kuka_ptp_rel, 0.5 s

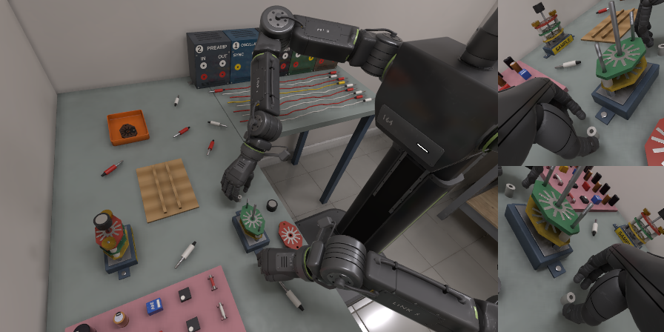R joints 98 39 -124 107 48 -37 70, 532 -103 36, -1 3 -100, 90 43 0, 28, tips 13 18 105, 18 59 106, 4 59 106, -11 59 102, -24 61 92. L joints 52 44 -63 100 62 -52 30, 542 99 37, -13 -28 -95, -91 42 0, 16, tips 13 -19 105, 12 -59 106, 6 -36 62, -8 -34 55, -18 -33 50. Torso joints 696. Base. Camera 738 275 619, -34 -59 -73, -91 41 9

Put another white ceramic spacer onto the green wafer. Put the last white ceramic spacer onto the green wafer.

R: PTP_REL {A1 -2.28, A2 -0.38, A3 0.22, A4 -1.26, A5 -2.14, A6 0.53, A7 0.86}
R: GRIP(26.2)
R: SET_thumb({thumb_x 0.0, thumb_y -0.2, thumb_z 0.3})
R: SET_index({index_x 0.0, index_y -0.4, index_z -0.5})
R: SET_middle({middle_x 0.0, middle_y -0.1, middle_z -1.0})
L: PTP_REL {A1 -1.39, A2 -0.67, A3 -0.48, A4 -1.50, A5 -0.94, A6 1.72, A7 -0.75}
L: GRIP(15.6)
SET_torso({t1 0.9})
